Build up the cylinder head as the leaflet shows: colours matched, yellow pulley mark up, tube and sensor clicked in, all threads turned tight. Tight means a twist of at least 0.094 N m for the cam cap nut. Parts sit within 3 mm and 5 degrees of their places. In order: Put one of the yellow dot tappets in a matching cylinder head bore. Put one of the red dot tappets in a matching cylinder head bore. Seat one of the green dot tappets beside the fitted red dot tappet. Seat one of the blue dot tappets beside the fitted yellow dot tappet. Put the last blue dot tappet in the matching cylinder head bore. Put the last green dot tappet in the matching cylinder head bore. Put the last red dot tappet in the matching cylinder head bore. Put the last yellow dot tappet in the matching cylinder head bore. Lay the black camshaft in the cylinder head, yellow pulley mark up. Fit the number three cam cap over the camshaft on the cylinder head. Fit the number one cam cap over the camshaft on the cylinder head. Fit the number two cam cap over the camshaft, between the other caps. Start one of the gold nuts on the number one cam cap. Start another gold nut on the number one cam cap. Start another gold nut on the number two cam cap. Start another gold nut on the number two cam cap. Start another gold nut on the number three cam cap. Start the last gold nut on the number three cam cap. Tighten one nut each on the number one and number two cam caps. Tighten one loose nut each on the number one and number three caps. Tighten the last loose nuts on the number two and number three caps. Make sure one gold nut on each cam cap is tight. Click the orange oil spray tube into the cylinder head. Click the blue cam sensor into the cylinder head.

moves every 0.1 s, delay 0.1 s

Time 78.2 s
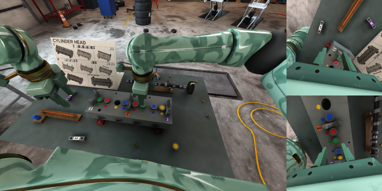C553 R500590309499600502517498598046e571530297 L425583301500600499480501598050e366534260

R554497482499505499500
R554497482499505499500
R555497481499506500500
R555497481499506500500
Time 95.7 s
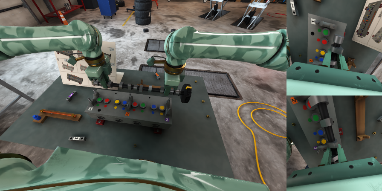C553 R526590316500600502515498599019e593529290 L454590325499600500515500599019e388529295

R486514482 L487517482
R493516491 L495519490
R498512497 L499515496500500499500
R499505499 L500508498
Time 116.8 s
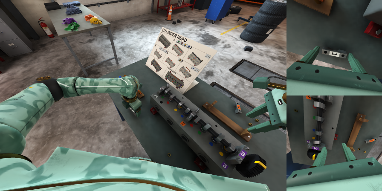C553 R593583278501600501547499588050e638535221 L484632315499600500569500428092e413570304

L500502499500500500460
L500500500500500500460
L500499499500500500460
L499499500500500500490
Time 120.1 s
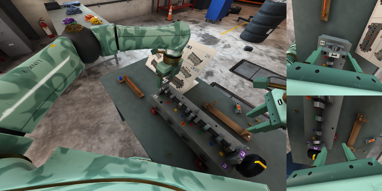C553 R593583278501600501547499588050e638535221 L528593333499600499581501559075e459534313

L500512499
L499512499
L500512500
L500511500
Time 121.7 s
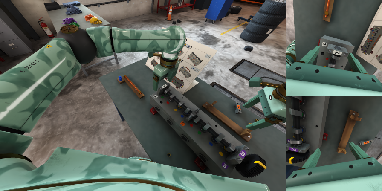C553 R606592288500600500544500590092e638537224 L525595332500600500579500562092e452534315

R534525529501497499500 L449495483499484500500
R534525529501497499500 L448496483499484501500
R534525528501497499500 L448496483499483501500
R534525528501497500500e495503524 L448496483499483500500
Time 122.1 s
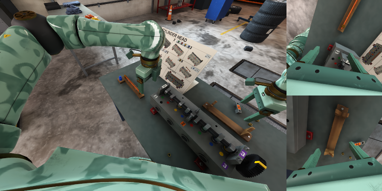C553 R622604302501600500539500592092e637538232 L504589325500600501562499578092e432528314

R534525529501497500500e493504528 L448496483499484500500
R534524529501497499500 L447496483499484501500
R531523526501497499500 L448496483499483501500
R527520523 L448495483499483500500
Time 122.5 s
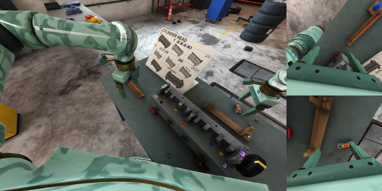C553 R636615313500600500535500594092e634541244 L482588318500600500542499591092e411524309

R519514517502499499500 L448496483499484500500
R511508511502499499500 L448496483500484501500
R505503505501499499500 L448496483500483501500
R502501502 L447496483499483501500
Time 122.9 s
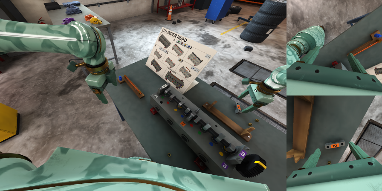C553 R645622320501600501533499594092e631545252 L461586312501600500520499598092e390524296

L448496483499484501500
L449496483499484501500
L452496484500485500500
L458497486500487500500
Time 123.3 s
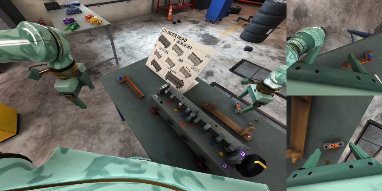C553 R645622321501600501532499595092e630545253 L442585306500600500499500600092e373528276

L469498490499490501500
L480499494499494501500
L491499497500497501500
L497499499500499501500
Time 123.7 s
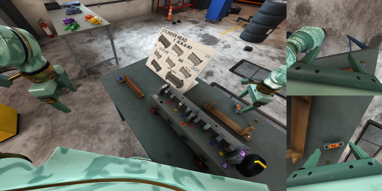C553 R645622321501600501532499595092e630545253 L426584301501600500482500598092e366535261

hold
hold
hold
R501505499 L500500499
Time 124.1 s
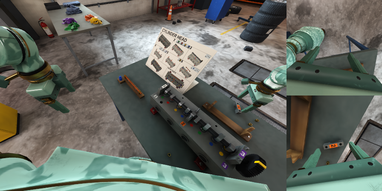C553 R645622321501600501532499595092e630545253 L426583301500600500481500598092e365535261

R501511498
R501518497500501500500
R502521497
R501518497
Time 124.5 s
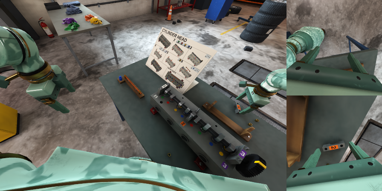C553 R646628320501600501533499594092e630547254 L426583301500600500481500598092e365535261

R501512498
R500506500
hold
hold
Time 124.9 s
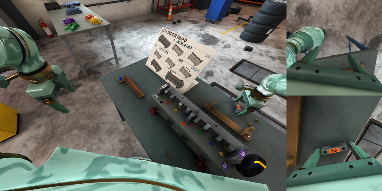C553 R646632320501600501533499594092e629550254 L426583301500600500481500598092e365535261

R500499499500500500460
R500499499500500500460
R500499500500500500460
R500499500500500500490
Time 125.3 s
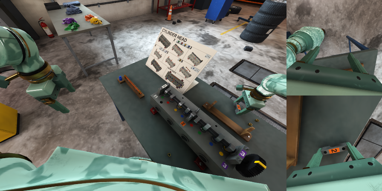C553 R646632320501600501533499594075e629550254 L426583301500600500481500598092e365535261

R499498500500500500490
R497493498500501500490
R492486497
R479480493500504500500
R466475490500507500500e509482484
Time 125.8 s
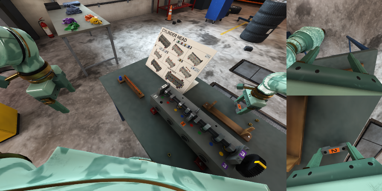C553 R644629319502600501535498594075e630548253 L426583301500600500481500598092e365535261

R457474487499508501500e508482484
R455474486499509501500e506485487
R454475486499509501500
R454474487499509501500
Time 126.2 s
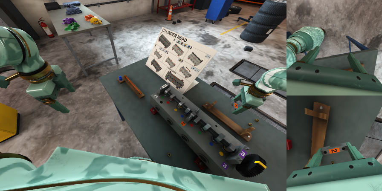C553 R626618314502600501546498589075e633542246 L426583301500600500481500598092e366535261

R454474486499509500500
R454474487499509500500
R454474487499508501500
R453474487500508501500
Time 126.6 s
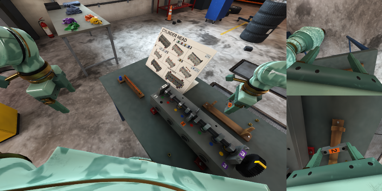C553 R607607309502600501557498582075e634537244 L426583301500600500481500598092e366535261

R453474486500509500500
R453474486499509500500
R453474487499509500500
R454475487499509500500e490479520
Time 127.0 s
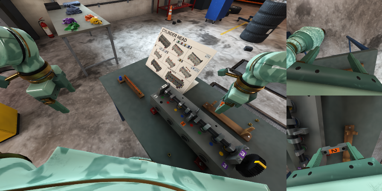C553 R588597304502600501567498575075e633533247 L426583301500600500481500598092e366535261

R452478486499509500500e487477522
R451483486500509501500e482478526
R453492487500509501500
R458498488499509501500
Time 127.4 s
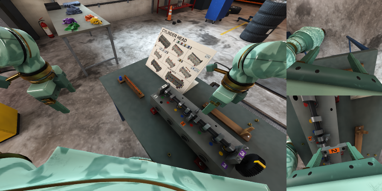C553 R568589298502600502576498565075e627524257 L426584301500600500481500598092e366535261

R471503491499506500500
R484507495500503500500
R494506498
hold
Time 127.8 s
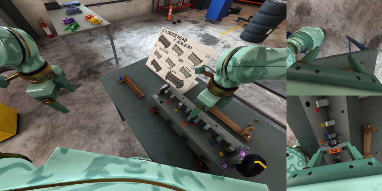C553 R558590295502600501580498560075e621520265 L426583301500600500481500598092e366535261

hold
hold
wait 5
R499504501
R499508501
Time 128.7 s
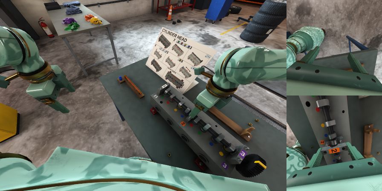C553 R557591295501600501580498559075e621521265 L426583301500600500481500598092e366535261

R499511501
R500511500
R500512499
R500512500
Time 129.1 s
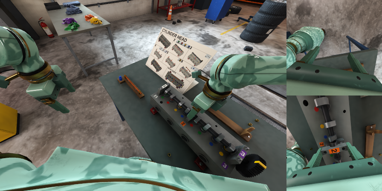C553 R557595295501600501580499559075e620523267 L426583301500600500481500598092e366535261

R500512500
R500510500
hold
R500501500
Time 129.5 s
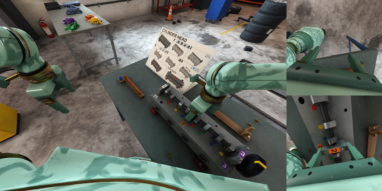C553 R557601296501600501580499559075e620526268 L426583301500600500481500598092e365535261

hold
hold
R500500500500500500517
hold
hold
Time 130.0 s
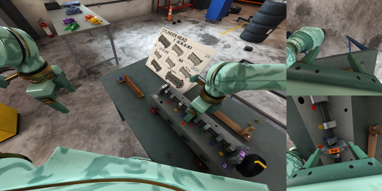C553 R557601296501600501580499559089e620527268 L426583301500600500481500598092e366535261

hold
R500495499
R500487499
R507479500
R520475501501500501500
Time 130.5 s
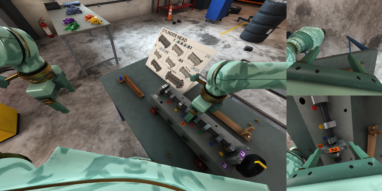C553 R557599296501600501580499559092e620525267 L426583301500600500481500598092e365535261

R535480501
R546493502
R553505503
R554512503
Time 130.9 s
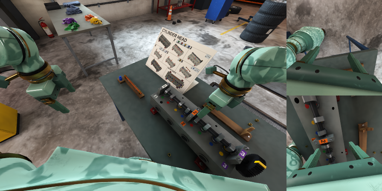C553 R567591296500600502580499560092e628525255 L426584301500600500481500598092e366535261

R554515503500500500460
R553516503500500500460
R553517503500500500460
R553517504
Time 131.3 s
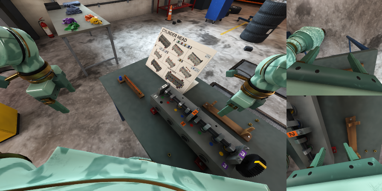C553 R589596297500600502580499559059e635532240 L426583301500600500481500598092e365535261

R553517504
R554517503
R553517503
R553517504
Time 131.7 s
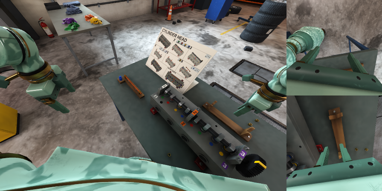C553 R615604299499600501580500560035e637537231 L426583301500600500481500598092e365535261

R553517504
R553517504501500499500
R552518504e499501506
R550521504e498501513
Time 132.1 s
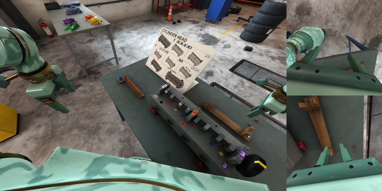C553 R634610300500600501580500560035e637539230 L426583301500600500481500598092e365535261

R547524505
R542527504
R533523503
R522516502501500499500
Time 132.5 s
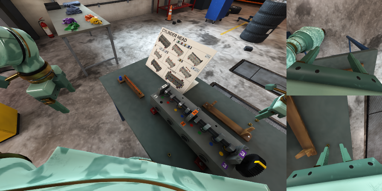C553 R656621301500600501580500560035e636541236 L426584301500600500481500598092e365535261

R512509502
hold
hold
hold
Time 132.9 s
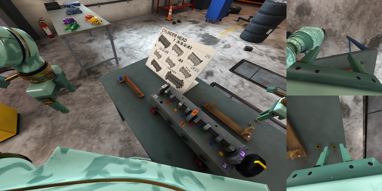C553 R663625302500600501580499560035e635543240 L426584301500600500481500598092e365535261

hold
hold
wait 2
R501504499500501500500
R501508497500502500500
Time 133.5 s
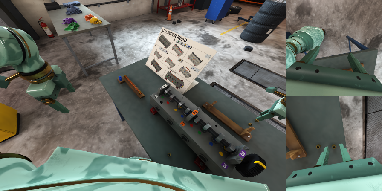C553 R662626302500600502580499560035e635543240 L426584301500600500481500598092e365535261

R501513496500502500500
R501516495500503500500
R501514496
R501510497500502500500
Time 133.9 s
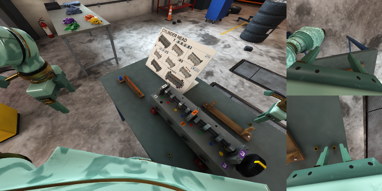C553 R663631301500600501583499556035e635545241 L426584301500600500481500598092e365535261

hold
hold
hold
R500500500500500500465
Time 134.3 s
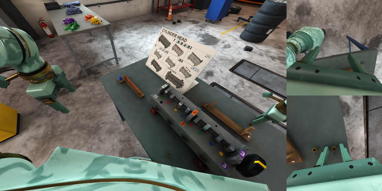C553 R663633300500600501583499556035e635546241 L426584301500600500481500598092e365535261

hold
hold
hold
R499495500
R497488500
